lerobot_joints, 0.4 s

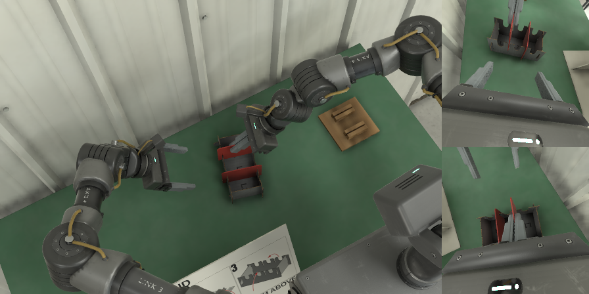R joints 84 14 -100 97 -38 -11 -89, 528 81 105, 17 62 -77, 97 -26 0, 1. L joints 87 43 -109 82 -44 44 -146, 538 217 101, -20 -72 -67, -96 27 0, 90. Torso joints 784. Camera 14 324 1423, 37 -15 -92, -46 -88 -5
{"right_j1.pos": 83.6, "right_j2.pos": 13.9, "right_j3.pos": -100.5, "right_j4.pos": 96.8, "right_j5.pos": -38.4, "right_j6.pos": -10.8, "right_j7.pos": -89.1, "right_grip.pos": 1, "left_j1.pos": 87.1, "left_j2.pos": 43.1, "left_j3.pos": -108.9, "left_j4.pos": 81.8, "left_j5.pos": -44.3, "left_j6.pos": 43.8, "left_j7.pos": -146.2, "left_grip.pos": 82, "t1.pos": 783.9}

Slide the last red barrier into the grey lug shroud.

{"right_j1.pos": 79.5, "right_j2.pos": 13.3, "right_j3.pos": -102.3, "right_j4.pos": 93.6, "right_j5.pos": -35.0, "right_j6.pos": -11.8, "right_j7.pos": -93.6, "right_grip.pos": 0, "left_j1.pos": 87.1, "left_j2.pos": 43.2, "left_j3.pos": -108.9, "left_j4.pos": 81.8, "left_j5.pos": -44.3, "left_j6.pos": 43.7, "left_j7.pos": -146.2, "left_grip.pos": 82, "t1.pos": 784.0}
